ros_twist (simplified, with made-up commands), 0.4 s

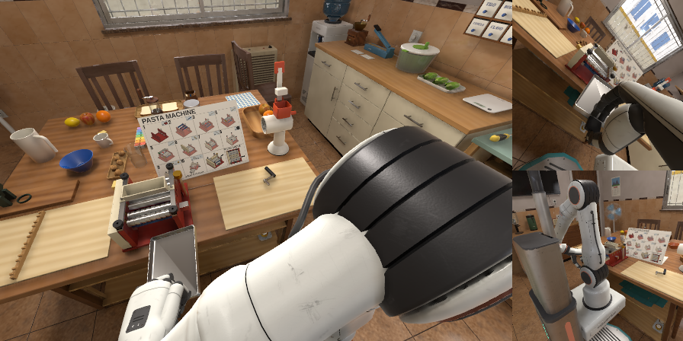R 188 298 110, 15 -19 -97, 99 -3 16, 32, tips 22 39 176, 33 92 179, 8 92 178, -15 61 79, -31 60 72. Base. Head -18 46. Camera 16 133 725, 66 -21 -72, -30 -95 0

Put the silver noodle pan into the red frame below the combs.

twist: {linear: {x: 0.046, y: 0.130, z: -0.129}, angular: {x: 0.38, y: 0.08, z: 0.00}}
gripper: {position: 0.017}
thumb: {thumb_x: 0.000, thumb_y: 0.000, thumb_z: 0.000}
index: {index_x: 0.000, index_y: 0.000, index_z: 0.000}
middle: {middle_x: 0.000, middle_y: 0.000, middle_z: 0.000}
ring: {ring_x: 0.000, ring_y: 0.000, ring_z: 0.000}
little: {little_x: 0.000, little_y: 0.000, little_z: 0.000}
cmd_vel: {linear: {x: 0.000, y: 0.000}, angular: {z: 0.000}}
head: {pan: 0.00, tilt: 0.00}
